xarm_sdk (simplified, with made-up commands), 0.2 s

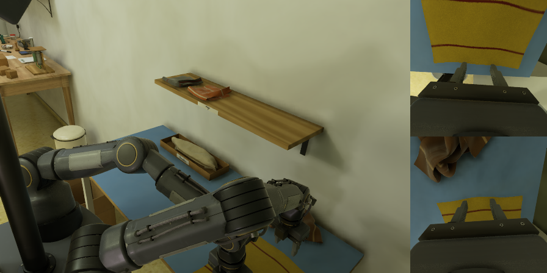R 584 -359 49, 16 0 -99, -2 -100 0, 52. L 329 -354 49, 3 0 -100, -2 -100 0, 55. Base. Camera -75 -664 784, 60 64 -48, 75 -66 6
right.set_servo_cartesian([583.5, -359.0, 49.2, -179.8, -9.1, -1.4])
right.set_gripper_position(404)
left.set_servo_cartesian([329.0, -353.5, 49.5, 179.8, -1.6, -1.3])
left.set_gripper_position(426)
base.move(0.0, 0.0, 0.0)

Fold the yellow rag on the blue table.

right.set_servo_cartesian([583.5, -358.5, 34.8, -179.8, -9.1, -1.3])
left.set_servo_cartesian([329.0, -353.3, 34.7, 179.8, -1.6, -1.3])
base.move(0.0, -0.2, 0.0)
